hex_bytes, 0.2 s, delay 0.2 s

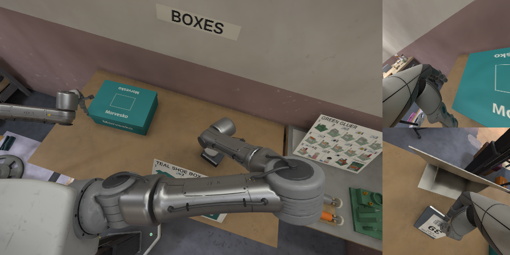R 202 814 311, 33 81 48, -48 58 -66, 0, tips 17 42 132, 18 55 134, 7 49 67, -11 47 60. L -517 856 550, 0 100 6, 55 5 -83, 92, tips 10 3 134, 25 -105 136, 7 -104 136, -11 -105 132. Base. Camera 1062, 8 89 45, 100 -9 0

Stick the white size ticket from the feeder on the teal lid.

7FC7FA801800800800FFF8008008008008008008008008008008008008008008008008008001E5800800800800800800800800800800800800800800800
